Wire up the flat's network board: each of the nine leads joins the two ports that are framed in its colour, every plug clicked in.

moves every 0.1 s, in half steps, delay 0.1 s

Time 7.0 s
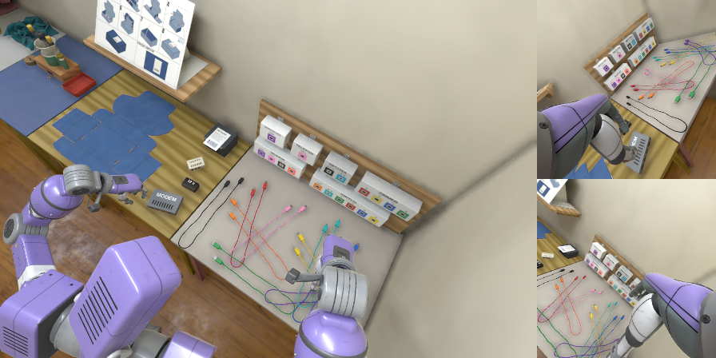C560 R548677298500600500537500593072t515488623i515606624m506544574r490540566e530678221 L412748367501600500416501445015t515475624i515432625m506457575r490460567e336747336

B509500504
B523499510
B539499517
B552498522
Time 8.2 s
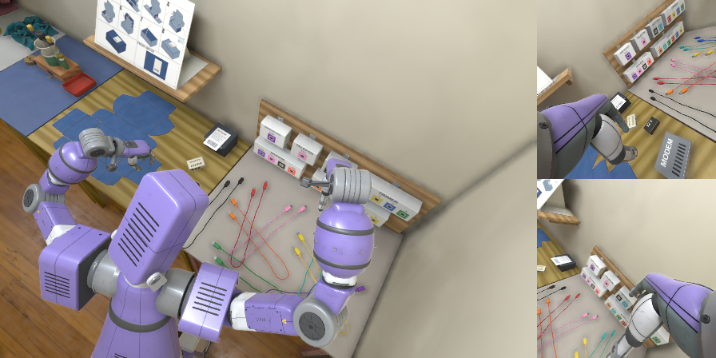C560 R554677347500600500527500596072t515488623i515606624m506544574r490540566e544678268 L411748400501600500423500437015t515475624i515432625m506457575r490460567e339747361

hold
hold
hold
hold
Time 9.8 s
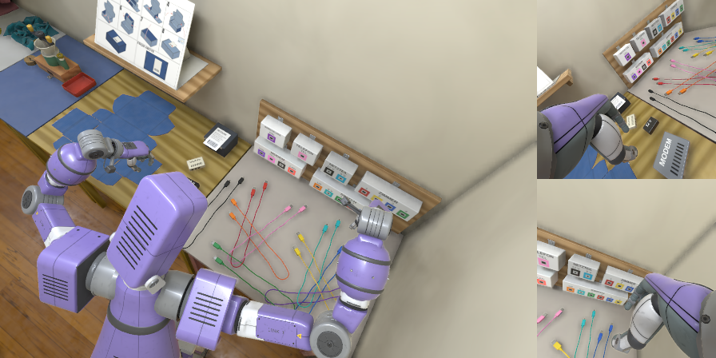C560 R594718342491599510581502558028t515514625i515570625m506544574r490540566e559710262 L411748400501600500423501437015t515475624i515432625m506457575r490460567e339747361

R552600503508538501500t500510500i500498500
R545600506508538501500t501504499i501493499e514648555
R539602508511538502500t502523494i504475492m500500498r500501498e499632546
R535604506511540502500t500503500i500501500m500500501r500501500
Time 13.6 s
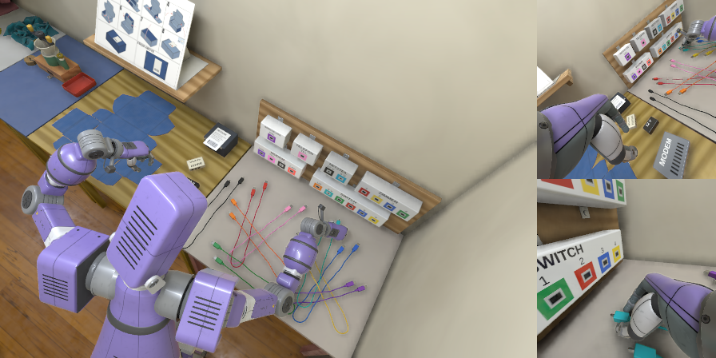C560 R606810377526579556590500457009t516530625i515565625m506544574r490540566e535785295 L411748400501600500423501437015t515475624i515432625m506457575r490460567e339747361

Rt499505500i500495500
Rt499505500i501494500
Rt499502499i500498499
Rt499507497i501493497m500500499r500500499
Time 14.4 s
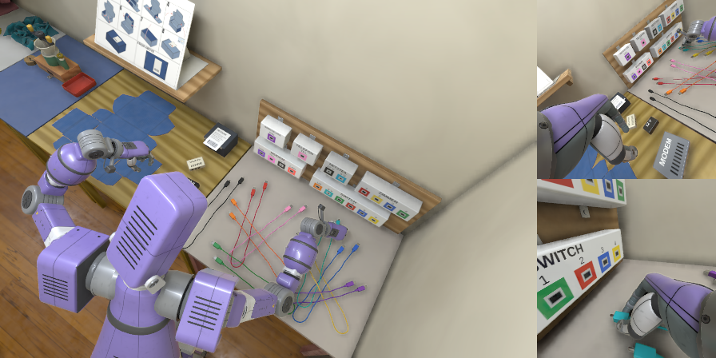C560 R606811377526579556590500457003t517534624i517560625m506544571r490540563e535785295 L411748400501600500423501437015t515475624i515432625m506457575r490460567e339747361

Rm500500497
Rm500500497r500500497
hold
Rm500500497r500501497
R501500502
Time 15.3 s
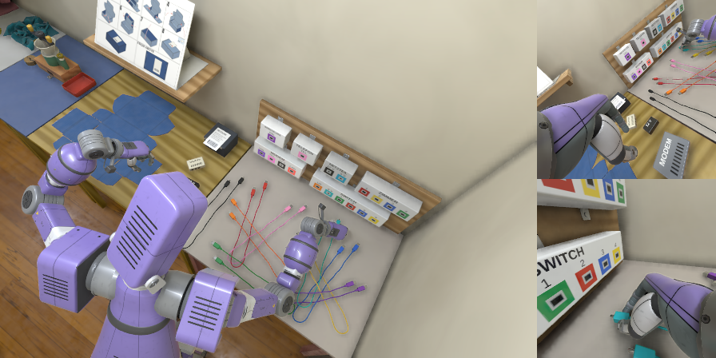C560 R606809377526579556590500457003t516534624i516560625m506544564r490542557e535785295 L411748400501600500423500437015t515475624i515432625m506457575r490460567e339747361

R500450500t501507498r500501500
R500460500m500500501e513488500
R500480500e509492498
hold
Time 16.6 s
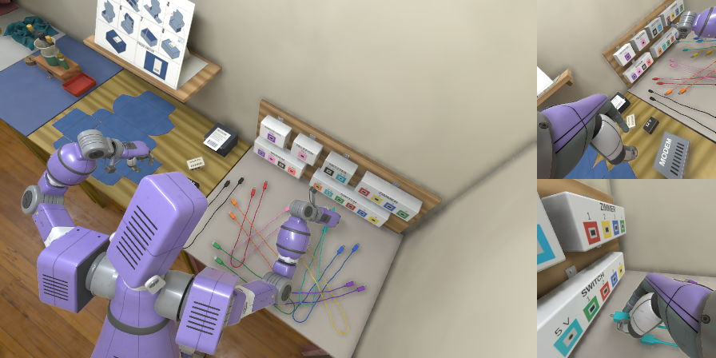C560 R592790386535579551585497447003t516534624i516560625m506545563r490543556e532783308 L411748400501600500423500437015t515475624i515432625m506457575r490460567e339747361

R466494558499512498500e480480563
R486500548499508498500
R499502536t501512496
R503502520500500500500
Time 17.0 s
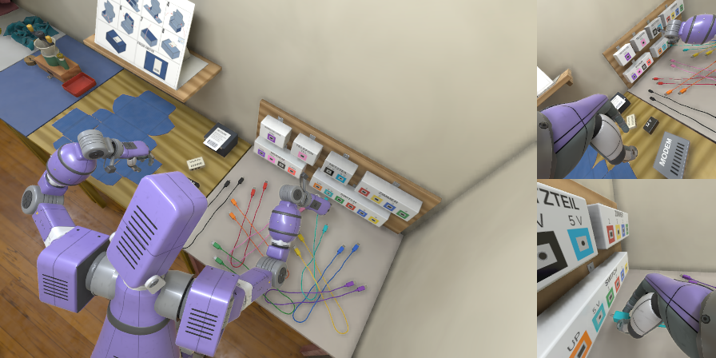C560 R588790396539579548582495442003t516534624i516560625m506545563r490543556e529779319 L411748400501600500423500437015t515475624i515432625m506457575r490460567e339747361

hold
hold
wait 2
R502502503
R505502506500498500500
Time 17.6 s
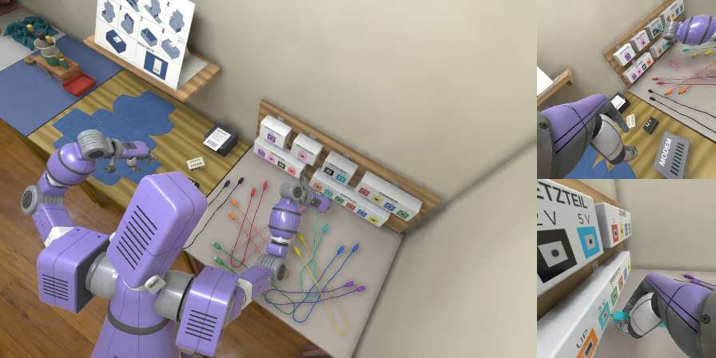C560 R588790397538579549582496442003t516534624i516560625m506545563r490543556e529778320 L411748400501600500423501437015t515475624i515432625m506457575r490460567e339747361

R504502509500496500500
R503500508
R502500506500498500500
hold
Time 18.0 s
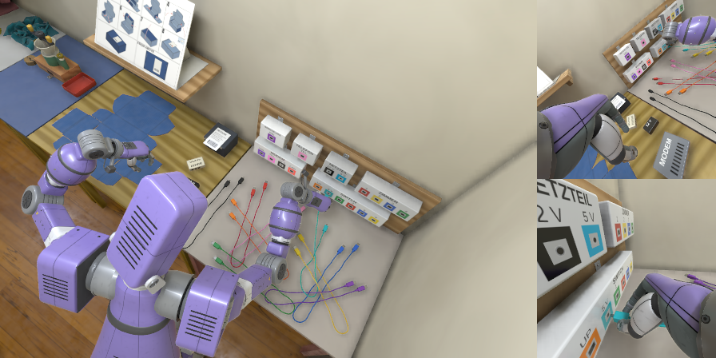C560 R589790398538579549583496444003t516534624i516560625m506545563r490543556e529778320 L411748400501600500423500437015t515475624i515432625m506457575r490460567e339747361

hold
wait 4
R501500502
R502500503
R504498505
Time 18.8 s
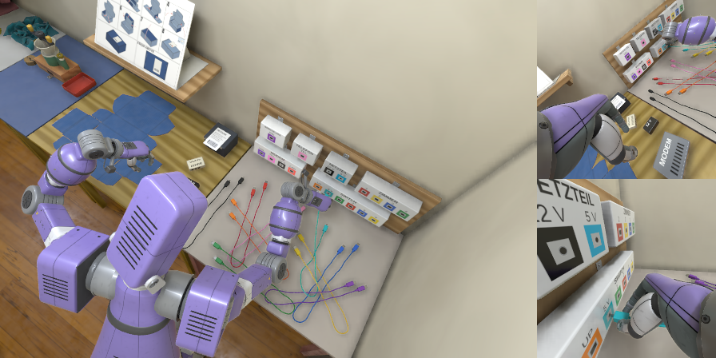C560 R589790399537579549583496444003t516534624i516560625m506545563r490543556e529777321 L411748400501600500423501437015t515475624i515432625m506457575r490460567e339747361

R504498505
R502500506
R502500506
Rt502514495i502486495
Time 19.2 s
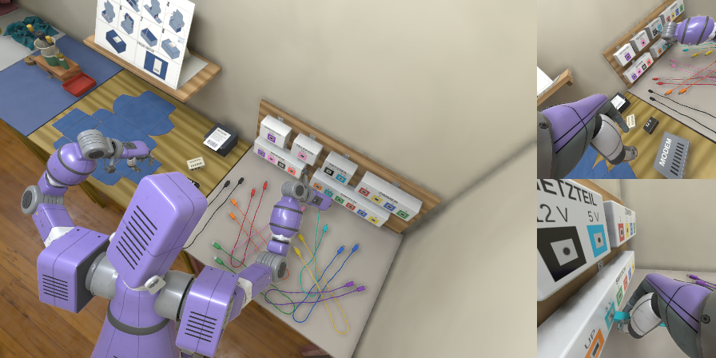C560 R589790400537579549583496444003t515534624i516560625m507545563r490543556e529777322 L411748400501600500423501437015t515475624i515432625m506457575r490460567e339747361

Rt503517494i503483494
Rt503519493i503480492
Rt504522492i504478491
Rt504524490i505476489
Rt504525490i505475489
hold
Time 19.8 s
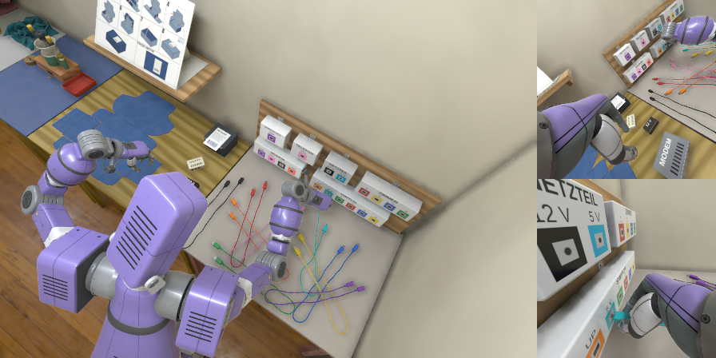C560 R589790400537579549583496444002t515535624i516560625m507545563r490543556e529777322 L411748400501600500423501437015t515475624i515432625m506457575r490460567e339747361

hold
R503500508t505530486i506470485
R503500510i506469485
R504498515t505531485i506469484
R505500516t506530486
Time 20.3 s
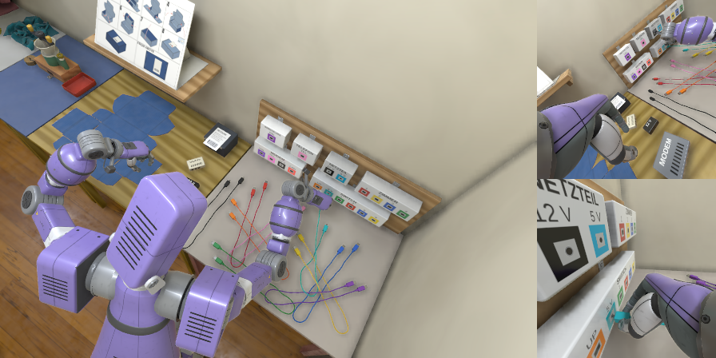C560 R589790400537579549583496444002t515536624i516560625m507545563r490543556e529776323 L411748400501600500423501437015t515475624i515432625m506457575r490460567e339747361

R506500518
R503500518
R503500518
hold
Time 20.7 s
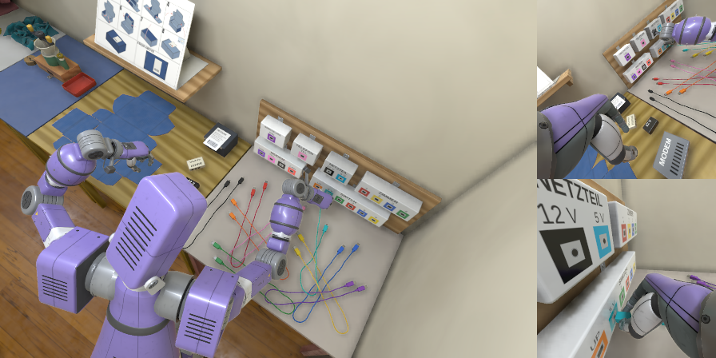C560 R590790401538579548582495443001t514537623i516561625m507545563r490543556e529775324 L411748400501600500423501437015t515475624i515432625m506457575r490460567e339747361

hold
Rt506529486
hold
hold
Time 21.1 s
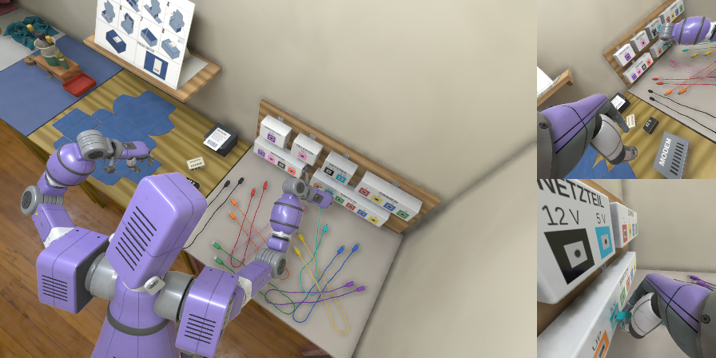C560 R590789401538579548582495443001t512537623i515561625m507545563r490543556e529775324 L411748400501600500423501437015t515475624i515432625m506457575r490460567e339747361

R500506510
R500510507
R500510507
R499506508
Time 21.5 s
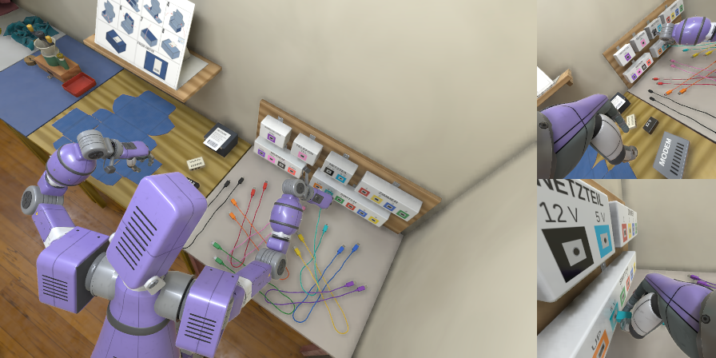C560 R590790401538579549582495444001t512538623i516562625m507545563r490543556e528775324 L411748400501600500423501437015t515475624i515432625m506457575r490460567e339747361

hold
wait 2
R501504512
R501504514
R502504516
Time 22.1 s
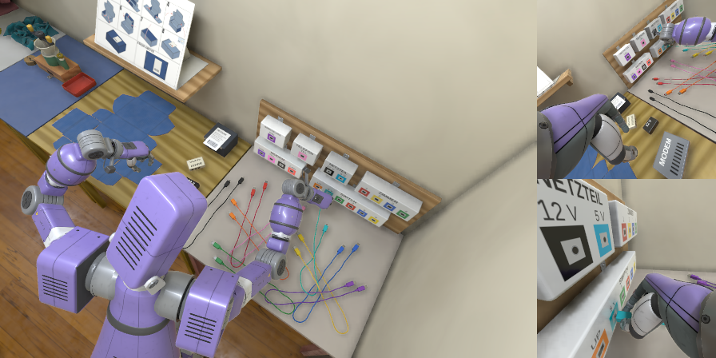C560 R590790401538579549582495443001t512538623i516562625m507545563r490543556e528775324 L411748400501600500423501437015t515475624i515432625m506457575r490460567e339747361

R502504516
R502504516
Rt509528487
hold
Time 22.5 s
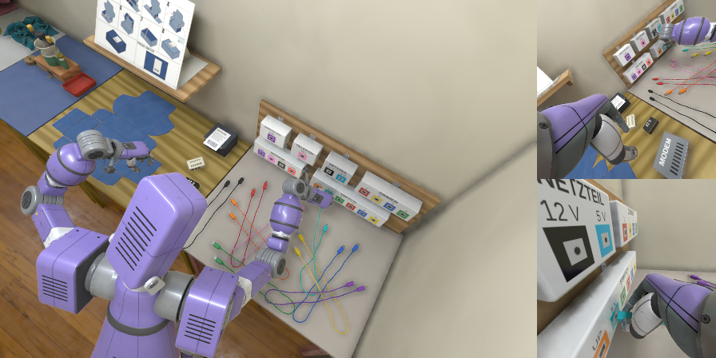C560 R590790402538579548582495443000t510538622i516562625m507545563r490543556e528775324 L411748400501600500423501437015t515475624i515432625m506457575r490460567e339747361

hold
hold
R498504514t508528487
R496504511
R496506511
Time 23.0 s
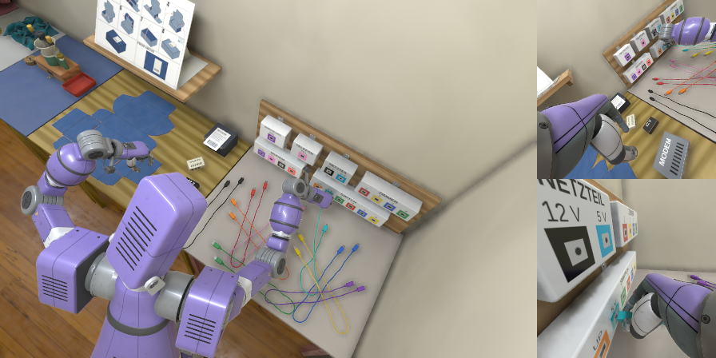C560 R590790402538579549582495443000t510539622i516562626m507545563r490543556e528775324 L411748400501600500423501437015t515475624i515432625m506457575r490460567e339747361

hold
hold
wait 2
R498504514
R499504516
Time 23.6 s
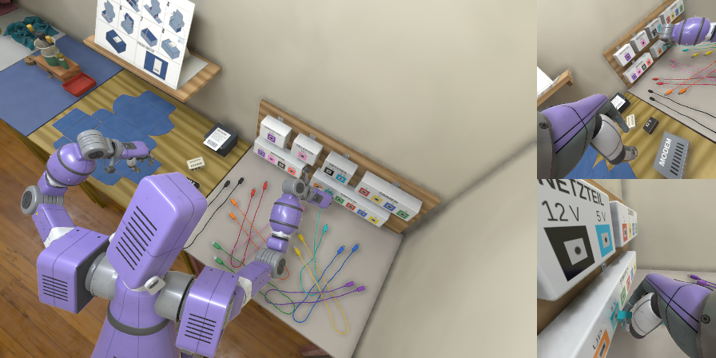C560 R590790402538579549582495443000t511539622i516562626m507545563r490543556e528775324 L411748400501600500423501437015t515475624i515432625m506457575r490460567e339747361

R500504517
R500504520
hold
hold
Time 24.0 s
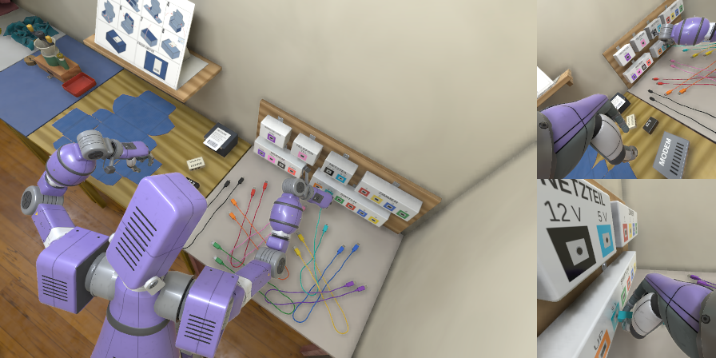C560 R590790402538579548582495443000t509539622i515563626m507545563r490543556e528774325 L411748400501600500423501437015t515475624i515432625m506457575r490460567e339747361

R499506516
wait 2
R496506508t505514495i503481494
R494506502t501500500i500499500
Rt500499500i500501500
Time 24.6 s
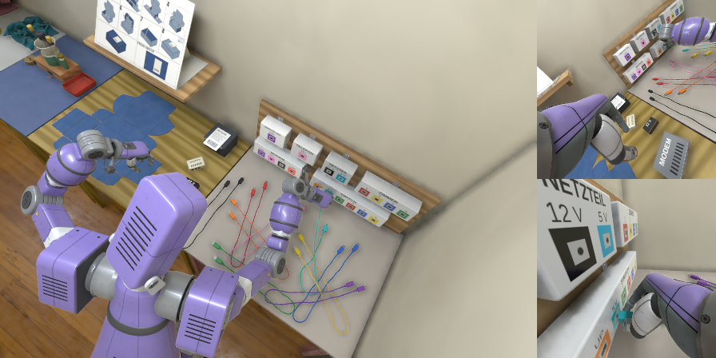C560 R590790402538579549582495443000t510539622i515564626m506545563r490543556e528775325 L411748400501600500423501437015t515475624i515432625m506457575r490460567e339747361

R497504502503498500500t499498500
R495502494509498496500i500500499
R494504482515498494500t500497500i500500499
R493506478520498493500t500497500i500502499
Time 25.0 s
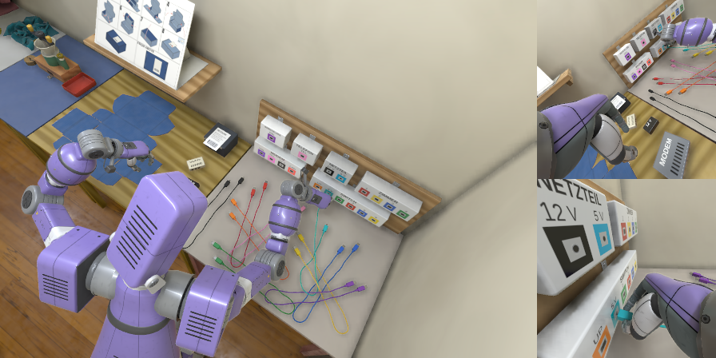C560 R589791401539575554583497445005t509536622i515567626m506545563r490543556e528779320 L411748400501600500423501436015t515475624i515432625m506457575r490460567e339747361

R495506476521498492500
R495508476523498490500i500501500e503530448
R494506479518498491500t501497500i500498500m500499503r500499502
R495504486511498494500t504495501m500499506r500499505
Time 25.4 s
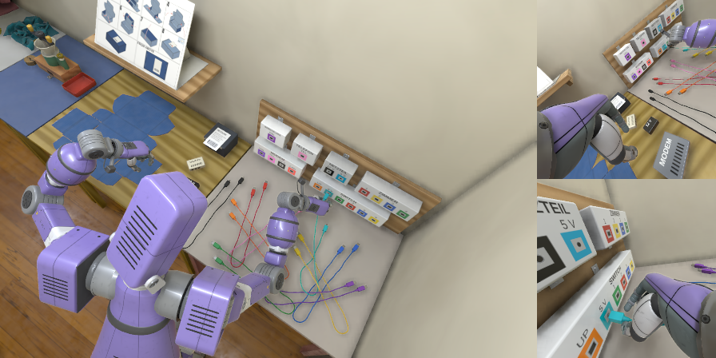C560 R588792397542563565584500446008t509534622i515568625m506545564r490542556e528785310 L411748400501600500423501437015t515475624i515432625m506457575r490460567e339747361

Rm500498507r500499506
Rt504497501i500499500m500500505r500499506
Rm500501504r500499505
Rt502498501m500500502r500499504
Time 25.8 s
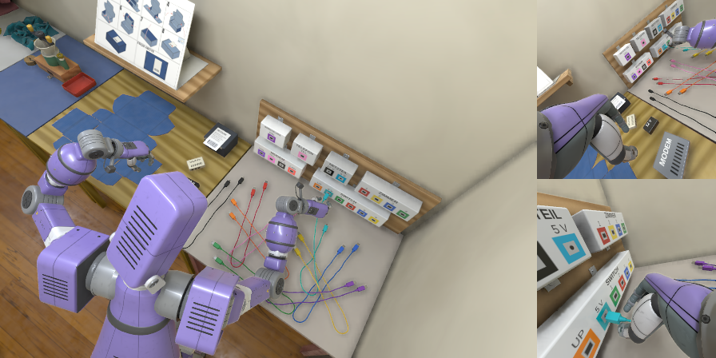C560 R587792396543562566584500446011t514529623i515567625m507543571r490541563e528786309 L411748400501600500423501437015t515475624i515432625m506457575r490460567e339747361

Rm500500502
Rm500500502
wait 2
R501504502
R500508503t500503500i500498500
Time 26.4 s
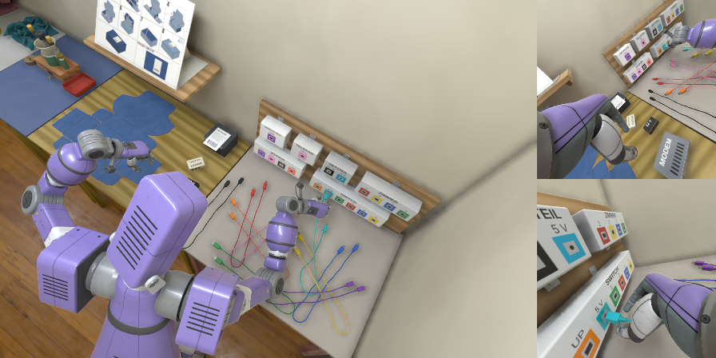C560 R587792396543562566584500446012t515528624i515566625m507544574r490540566e528786309 L411748400501600500423501437015t515475624i515432625m506457575r490460567e339746361

R500508503t500505500i500496500
Ri500496500
Rt500504500i500495500
Rt500504500i500495500
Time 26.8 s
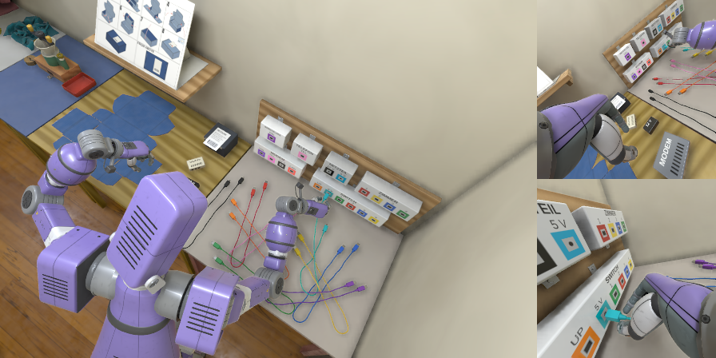C560 R587793397543562566584500446005t515533624i515562625m507544574r490540566e528786309 L411748400501600500423501437015t515475624i515432625m506457575r490460567e339747361

Rt500504500i501495500
Rt500504500i501495500
Rt500504500i501495500
Rt500502500i500495500
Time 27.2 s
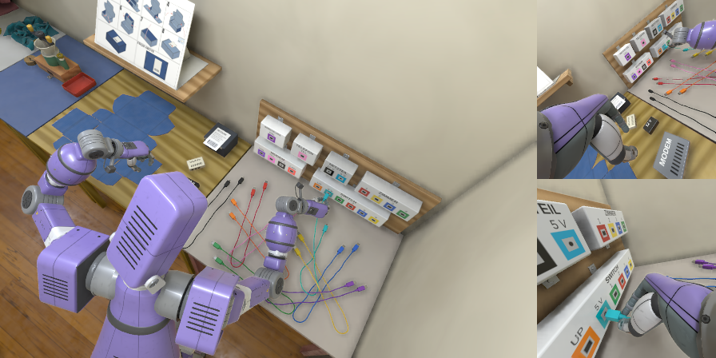C560 R587793397543562566584500446000t515536625i516557626m507544574r490540566e528786309 L411748400501600500423501437015t515475624i515432625m506457575r490460567e339747361

Ri500496499
Rt501511496i502488495m500500499r500500499
Rt502522491i504479490m500500497r500500497
Rt504529487i506472486
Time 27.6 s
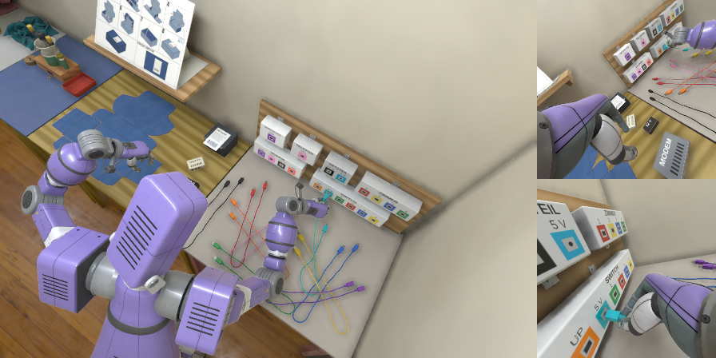C560 R587793397543562566584500446000t515538624i516555625m507544573r490540565e528786309 L411748400501600500423501437015t515475624i515432625m506457575r490460567e339747361

Rt503528487m500500497r500500497
Rm500500497r500500497
Rm500500497
Rm500500497r500500497
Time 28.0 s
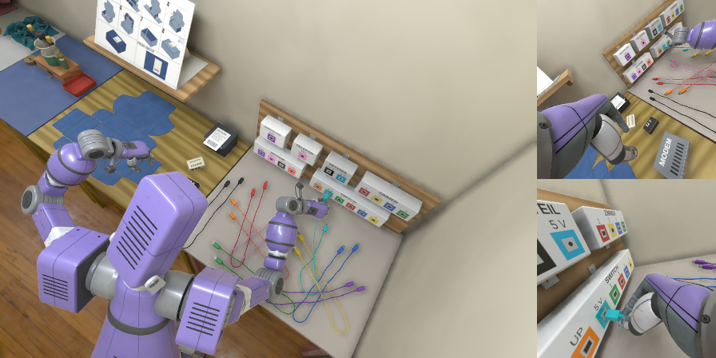C560 R587793396543562566584500446000t515539624i516555625m507544569r490540561e528786309 L411748400501600500423501437015t515475624i515432625m506457575r490460567e339747361

R500496500
R501492502m500500497r500501497
R502490503
R503492508m500500497r500501498
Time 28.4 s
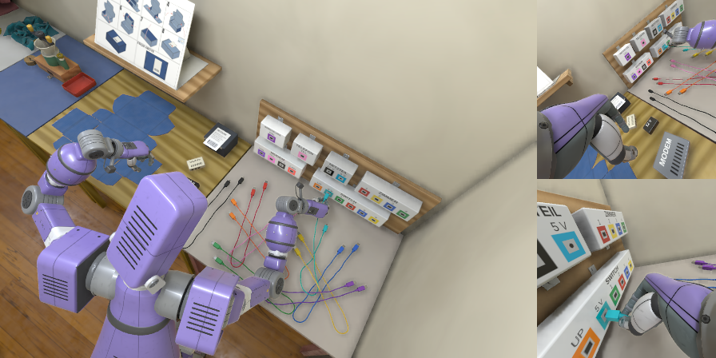C560 R587792396543562566584500446000t515539624i516555626m507544566r490541558e528786309 L411748400501600500423501437015t515475624i515432625m506457575r490460567e339747361

R504496512
R505498516
R504498519t505522490m500501499r500502499
R507500522
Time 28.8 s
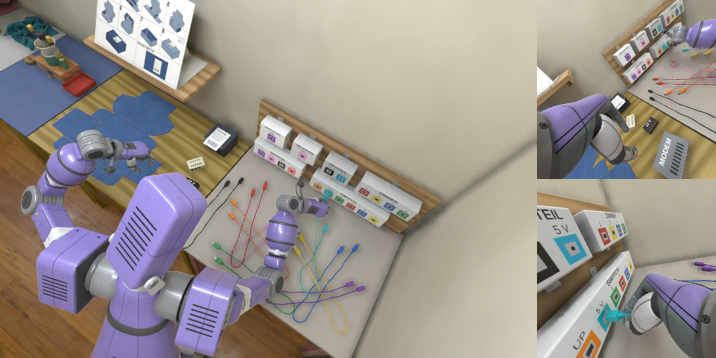C560 R588791397543563565584500445000t512544622i517551624m507544563r490542556e528785310 L411748400501600500423501437015t515475624i515432625m506457575r490460567e339747361

R507500522
hold
hold
hold
hold
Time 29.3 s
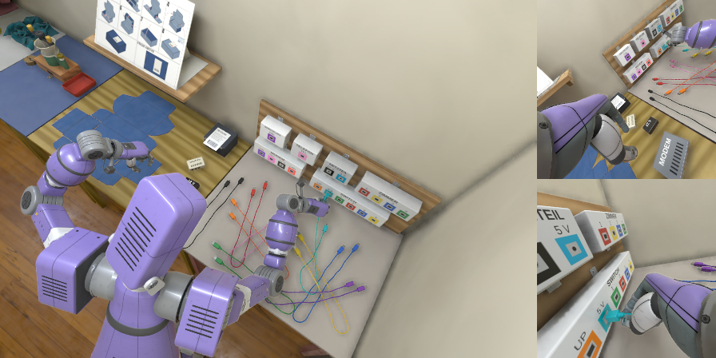C560 R588791397543563565583500445000t512544622i517551624m507545563r490543556e528785311 L411748400501600500423501437015t515475624i515432625m506457575r490460567e339747361

R506508521
R504512519
R504512519
R506506518503498500500
hold
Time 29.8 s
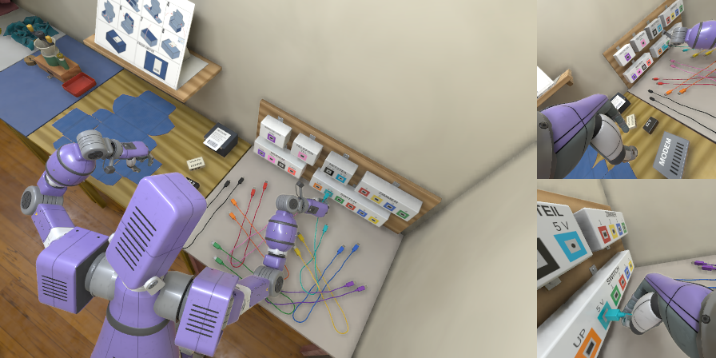C560 R588792397543562565584500445000t511544622i517551624m507545563r490543556e527785311 L411748400501600500423501437015t515475624i515432625m506457575r490460567e339746361

R506502518
R506502518502498499500
hold
hold
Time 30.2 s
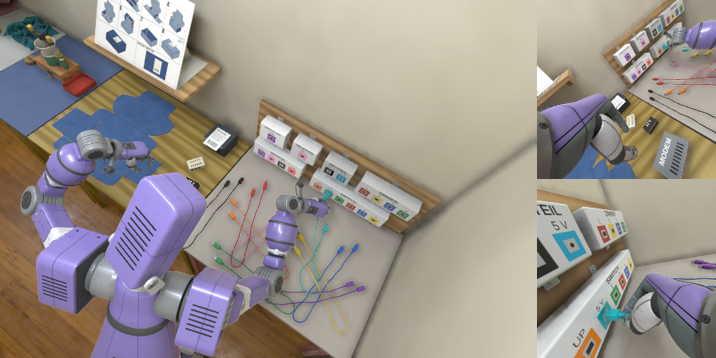C560 R588792397543562565583500445000t511544622i517551624m507545563r490543556e527785311 L411748400501600500423501437015t515475624i515432625m506457575r490460567e339747361

R502504503500500500500
hold
hold
hold
